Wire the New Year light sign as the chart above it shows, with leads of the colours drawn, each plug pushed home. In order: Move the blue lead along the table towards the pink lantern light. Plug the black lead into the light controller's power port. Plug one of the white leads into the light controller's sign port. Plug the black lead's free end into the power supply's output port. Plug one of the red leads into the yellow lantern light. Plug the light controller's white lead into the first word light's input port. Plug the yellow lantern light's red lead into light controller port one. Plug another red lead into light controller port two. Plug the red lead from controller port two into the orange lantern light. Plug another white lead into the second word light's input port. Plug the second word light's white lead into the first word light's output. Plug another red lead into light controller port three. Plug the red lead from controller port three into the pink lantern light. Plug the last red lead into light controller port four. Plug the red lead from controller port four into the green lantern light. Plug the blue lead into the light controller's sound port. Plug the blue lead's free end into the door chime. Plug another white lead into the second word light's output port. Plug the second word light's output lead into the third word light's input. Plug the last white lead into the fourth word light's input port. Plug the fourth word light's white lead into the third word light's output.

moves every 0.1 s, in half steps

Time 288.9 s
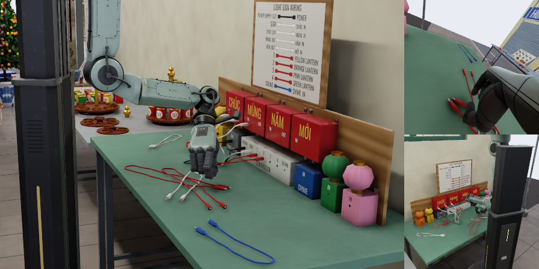C513 R509626642513598488477491403010t522536629i524577630m508553589r487548580e429548646

R503534493500498498500
R501532496
R498528498
R500522500
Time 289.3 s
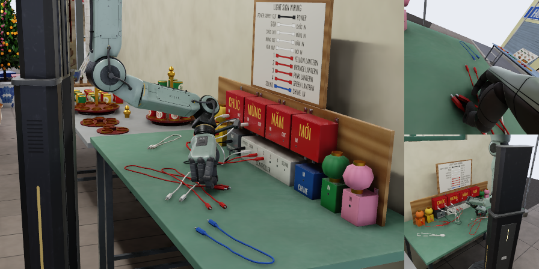C513 R509633641514598488477491403010t522536629i524577630m508553589r487548580e431548646

R512512498
R521504495
R520502499
R513502504t500501500
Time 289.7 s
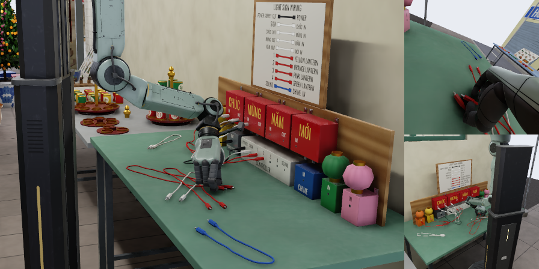C513 R513634641514598488478491403009t522536628i524577630m508553589r487548580e434548648

R505500505
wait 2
Rt500499500
hold
Rt500498501
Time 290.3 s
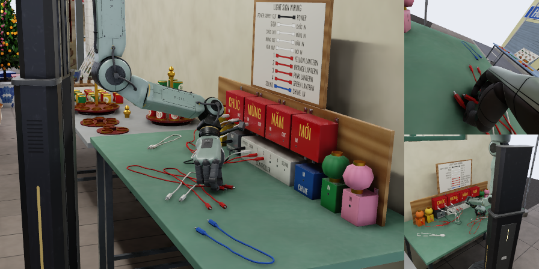C513 R513634641514598488478491403008t522537628i524577630m508553589r487548580e434548648

R500502500t500500501i500498500
Rt500504500i501495500
R500502500t500504500
Ri501495500
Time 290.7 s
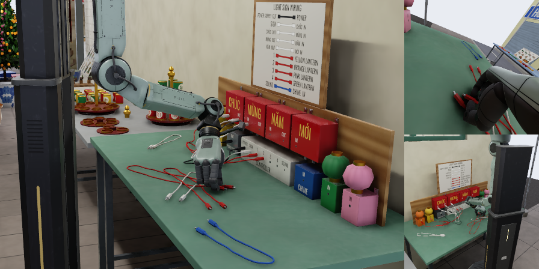C513 R513634642514598488478491403004t522540628i524573630m508553589r487548580e435548648

Ri500495500
Rt500502500i500495500
Rt500503500i500495500
Rt500504500i500498500
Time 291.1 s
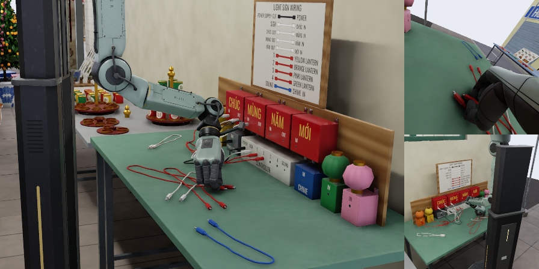C513 R513634642514598488478491403000t522541629i524568631m508553589r487548580e435548648

R500502500t500503498i501496498r500500499
Rt500504498i501495498m500500498r500500498
Rr500500497
Rm500500498
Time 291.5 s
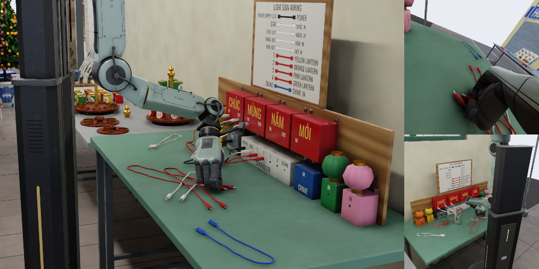C513 R513634642514598488478491403000t522543628i525566631m508553588r487548578e435548648

Rm500500498
hold
Rr500500499
hold
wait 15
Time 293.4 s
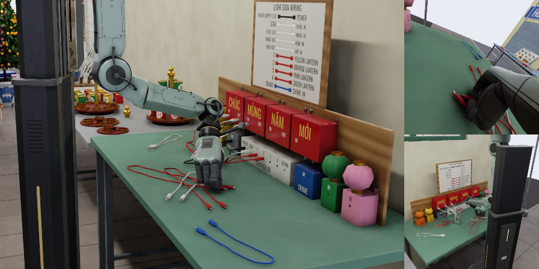C513 R513634642514598488478491403000t522543628i525566631m508553586r487548576e435548648

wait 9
Rt501504499i501495498m500500499
R494498501
R477486505t501506498i501494497m500500499r500501499
R468470517504496499500
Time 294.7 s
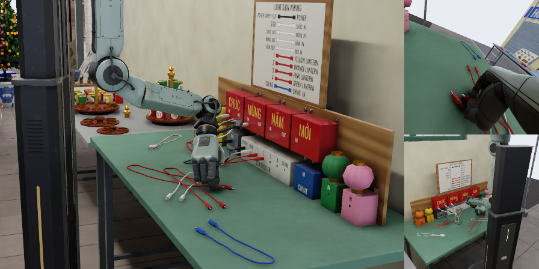C513 R510632643514598488478491403000t523543628i525566631m508553585r487549575e433548647

R477454534510486497500t500507497i501493496m500500499r500501498
R500450544516478496500
R531464546521474495500t501509496i502492495m500500498
R553480545524474497500
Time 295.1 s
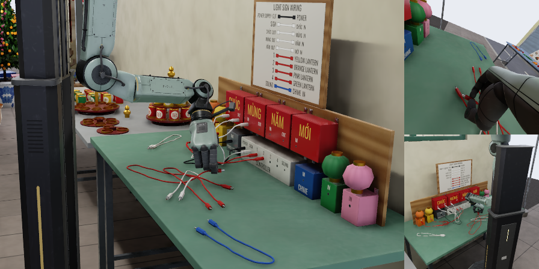C513 R512623653518598504494505400000t522543628i526566631m508553583r487550574e425548643

R557488542524474497500t501510496i501490495r500500499
R556492540524472497500
R554492539524472497500t501510495i501489493m500500499
R554490541524472499500
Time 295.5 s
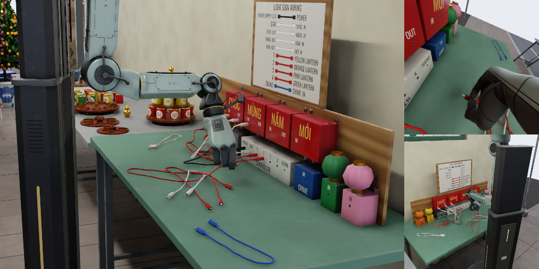C513 R525621663516596525515522404000t522544629i524566632m508553582r487550573e427548645

R557490542524472500500t502511494i503488492m500500499r500500499
R563496543525474502500
R573508542523476503500t502513494i503487492m500500499
R572516536516480502500
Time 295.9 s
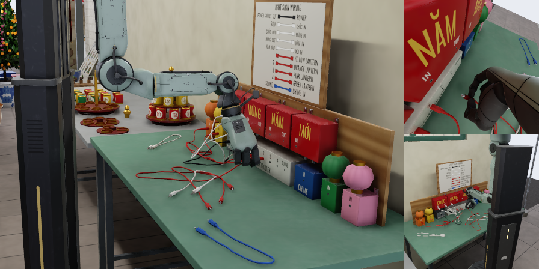C513 R539621673508590543532539414000t523543629i530565631m508553581r487550572e437548649

R554518526508490501500t501514493i498487492m500500499r500501499
R535516515t502515492m500500499
R515508506t503515491i498487491
Rt504516491i499486490m500501499r500500499
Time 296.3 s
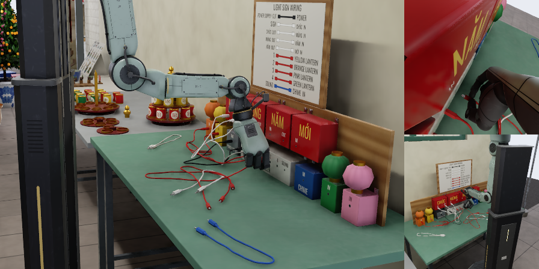C513 R545624676506589545534541415000t521544629i525566631m508553580r487551571e446548651

Rt504515492i501486491m500501497r500500498
Rt503510495i502490494r500501497
Rm500500497
Rr500501498
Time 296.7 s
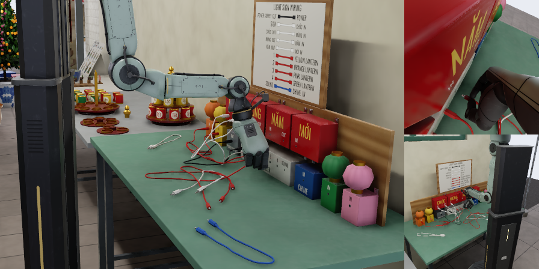C513 R545624676506589545534541415000t522544629i525565631m508554577r487552568e445548651

hold
hold
hold
hold
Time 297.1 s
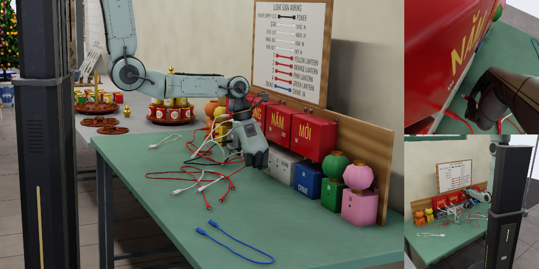C513 R545624676506589545534541415000t522544629i525565631m508554576r487552567e445548651

hold
hold
hold
hold
R513500506
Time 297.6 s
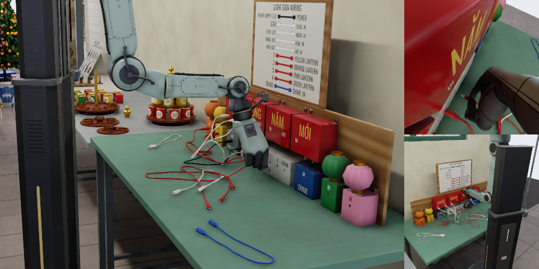C513 R545624676506589545534541415000t522544629i525565631m508554576r487552567e445548651

R526500510
R524500509
R513500506
R507500503
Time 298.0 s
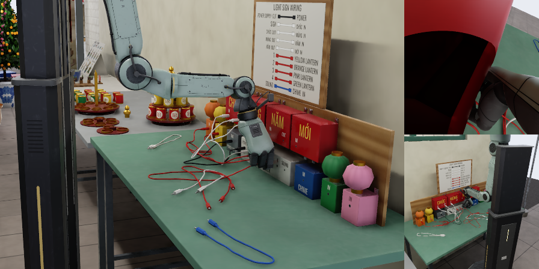C513 R550624678506589545534541415000t522544629i525565631m508554576r487552567e450548653

R507498503
Rt503512494
Rt504514492i503488492
Rt504516491i503486491
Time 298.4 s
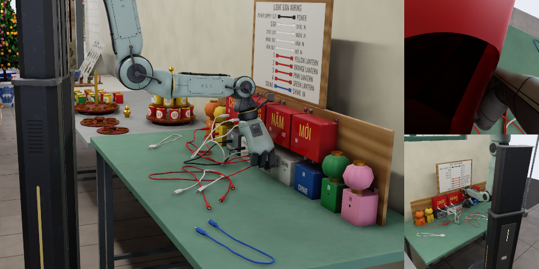C513 R550625678506589545534541415000t523544629i529566632m508554576r487552567e450547653

Rt504517490i502483489
Rt504519489i500480486
Rt505521487i503479485
Rt505519488i504481487m500501499
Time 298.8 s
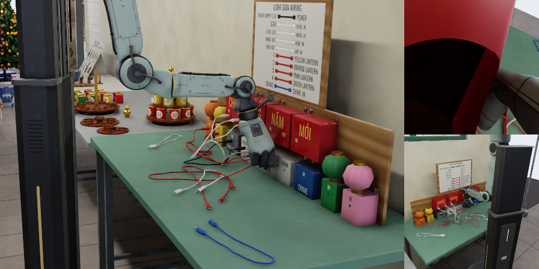C513 R550624678506589545534541415000t521544629i525566632m508554576r487552567e451547653

R495500497t504515491i503484490m500501498r500500499
R489500496t504514492i502486491m500501499
R492498497t504510495i502489494
R496494501
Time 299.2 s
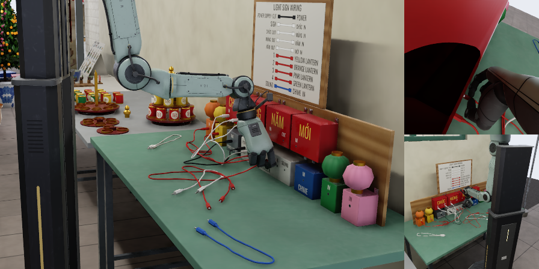C513 R549624677506589545534540415000t523544629i529566632m508555575r487552567e449548653

R502496502i497489493
R507500503i499490493
R508500503i501490494m500499501r500500501
R507500503
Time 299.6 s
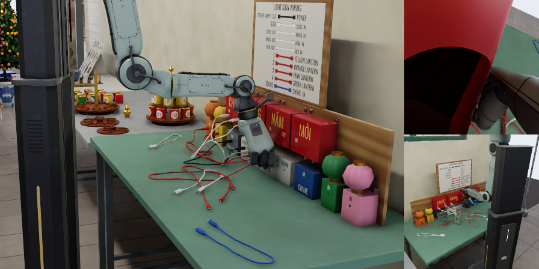C513 R550624678506589545534541415000t523544629i526566632m508554575r487552567e450548653

Rt503511494i502489494
Rt502513492i501486491
Rt503515491i502484490
Rt503517489i502483488
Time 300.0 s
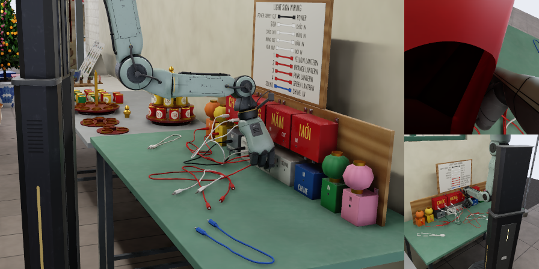C513 R550624678506589545534541415000t523544629i525566632m508554576r487552567e450547653

Rt504520487i503480486
R496498499t504521487
R491500495
R493504495
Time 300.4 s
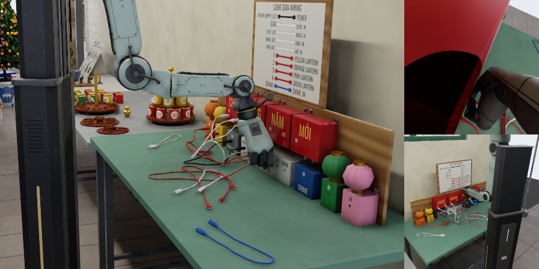C513 R549624677506589545534541415000t523544629i525566632m508554576r487552567e449548653

R495510497t503518490i503483489m500501499r500500499
R502508500t503514492i503487492m500501498r500501498
R507502503t502510494i501490494
R508500503i502490494m501500500r499500500
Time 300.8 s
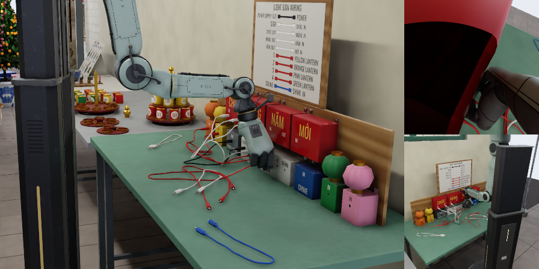C513 R550625678506589545534541415000t523544629i525566632m508555574r487553566e450548653

R507500503m500500501
Rt503511494i502489494
Rt503514493i502487493r500500501
Rt503516491i503485491m500499501
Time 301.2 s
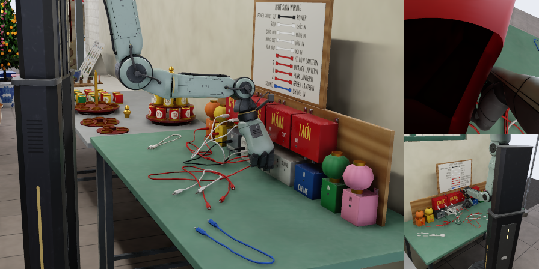C513 R550625678506589545534541415000t522544629i525566632m508555575r486552567e450547653

Rt504518490i504484490
Rt504521488i504481487
R498500498t505522487i505480486
R492498497
Rt504520488i504481487
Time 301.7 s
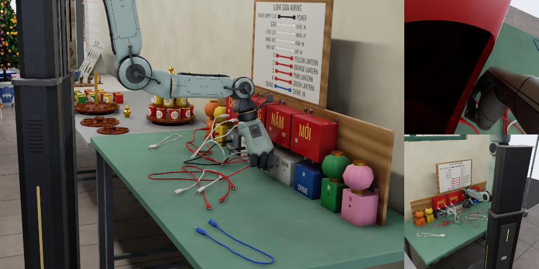C513 R549625677506589545534541415000t523544629i525566632m508554576r486552567e449548653

R498496500t503516491i503485491m500501499r500500499
R502496502t503511493i503489493m500501498
R507496503t502510494i501490494m500501499
R508500503i500490494
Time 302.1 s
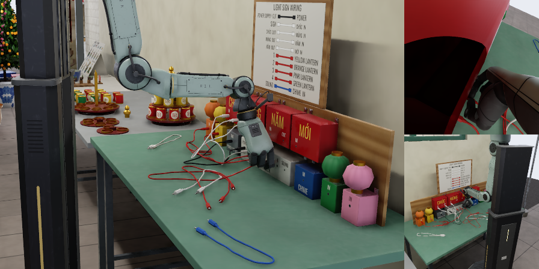C513 R549624678506589545534541415000t523544629i527566631m508555574r486552566e450548653

R508500503m500500501r500500501
hold
Rt503513493i503489493m500499501
Rt503515492i503487492
